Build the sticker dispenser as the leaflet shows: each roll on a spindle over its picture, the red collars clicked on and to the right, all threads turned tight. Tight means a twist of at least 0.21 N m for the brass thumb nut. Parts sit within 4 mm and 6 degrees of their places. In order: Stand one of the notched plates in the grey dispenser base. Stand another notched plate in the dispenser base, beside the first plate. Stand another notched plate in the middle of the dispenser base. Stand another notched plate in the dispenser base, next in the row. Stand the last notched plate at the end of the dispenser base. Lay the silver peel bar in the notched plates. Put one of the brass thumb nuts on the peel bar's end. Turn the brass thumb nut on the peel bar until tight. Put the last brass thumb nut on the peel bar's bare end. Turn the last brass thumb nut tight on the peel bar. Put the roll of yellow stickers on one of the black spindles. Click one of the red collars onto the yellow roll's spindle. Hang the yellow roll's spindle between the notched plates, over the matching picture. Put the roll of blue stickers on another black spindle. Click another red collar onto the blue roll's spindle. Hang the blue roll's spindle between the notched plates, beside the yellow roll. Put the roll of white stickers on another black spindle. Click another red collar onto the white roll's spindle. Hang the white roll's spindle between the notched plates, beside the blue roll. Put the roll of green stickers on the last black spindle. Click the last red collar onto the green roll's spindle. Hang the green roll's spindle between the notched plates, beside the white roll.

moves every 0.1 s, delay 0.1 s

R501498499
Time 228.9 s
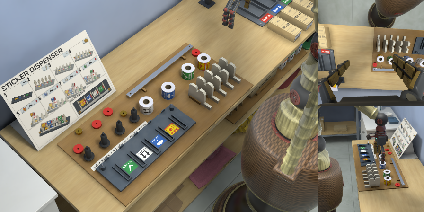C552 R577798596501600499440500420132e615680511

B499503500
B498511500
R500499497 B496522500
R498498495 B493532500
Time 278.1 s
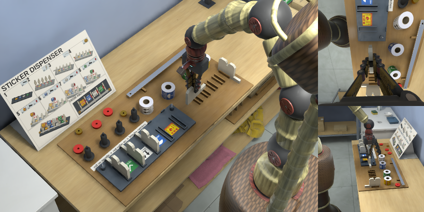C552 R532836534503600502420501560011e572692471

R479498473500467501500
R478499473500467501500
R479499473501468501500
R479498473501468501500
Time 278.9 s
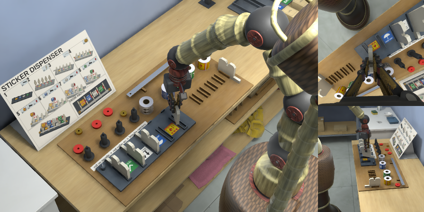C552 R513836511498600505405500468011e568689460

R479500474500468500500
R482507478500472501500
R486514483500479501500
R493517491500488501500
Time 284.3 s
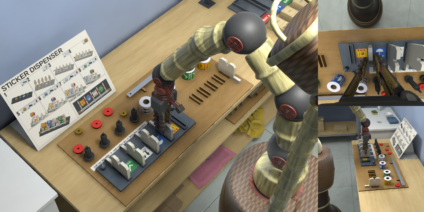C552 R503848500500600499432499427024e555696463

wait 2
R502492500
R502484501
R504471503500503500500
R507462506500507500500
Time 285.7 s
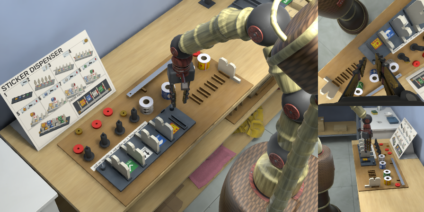C552 R519832519500600499401500490030e570689463

R526499530501533499500
R526498530501533500500
R526498530501533500500
R527499529500533499500
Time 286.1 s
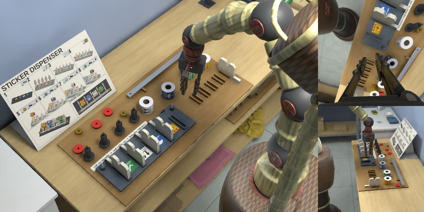C552 R530832532500600499407500538030e573690469

R526499529500533499500
R526498529501532499500
R526499528501532499500
R526498528501533500500
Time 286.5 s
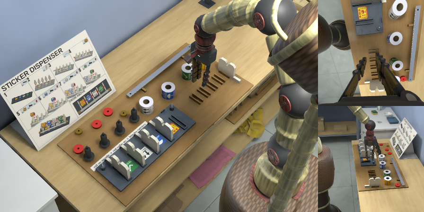C552 R541832545500600499436501577030e576692476

R526499528501533500500
R526498528501533499500
R525498528501532499500
R525498529501532499500
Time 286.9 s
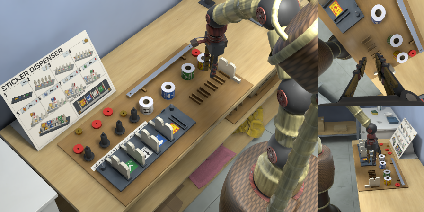C552 R552832557500600499480501598030e579694482

R526498528501533500500
R526498528501533500500
R526499528501532499500
R525500527501532499500
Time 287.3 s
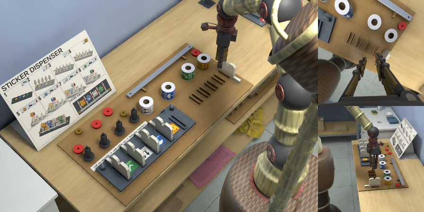C552 R563832570500600499528501596030e583698490

R522508524501529500500
R518515520501524500500
R511518511501514499500
R504514503
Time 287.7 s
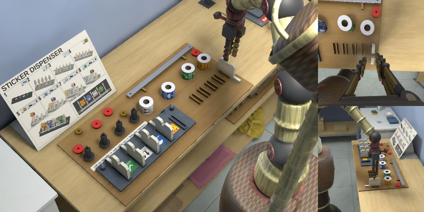C552 R573836581500600499565501576030e586703498

R500507498
hold
hold
R500498499
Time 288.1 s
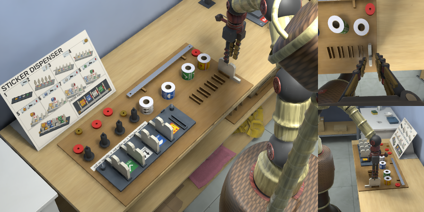C552 R574840582501600499568500573030e586705501

hold
hold
R499498498
hold
hold
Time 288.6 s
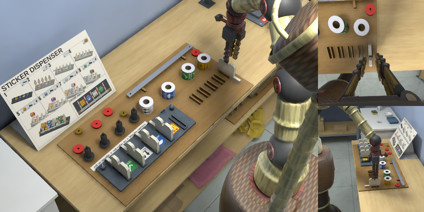C552 R573840582501600500568499574030e586705501

R500498498
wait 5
R500503499
R500509499500500501500
R500518499
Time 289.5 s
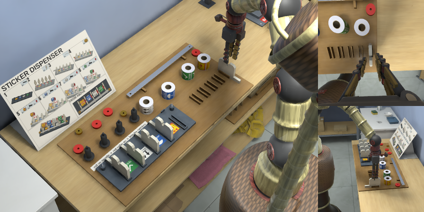C552 R573841582501600500568499574030e586705501

R500523499500500500470
R499521499
R499513499
R500505498
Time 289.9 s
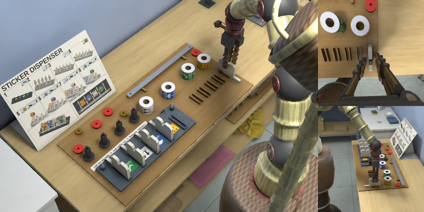C552 R573850582501600499568500574030e585710505

hold
hold
hold
hold
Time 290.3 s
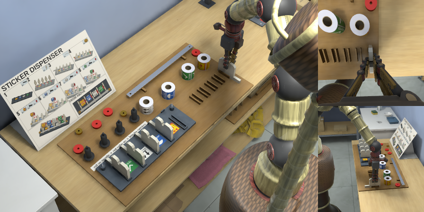C552 R573852582501600500568500574012e585711506

hold
R500491499
R500482498
R499467497500498500500
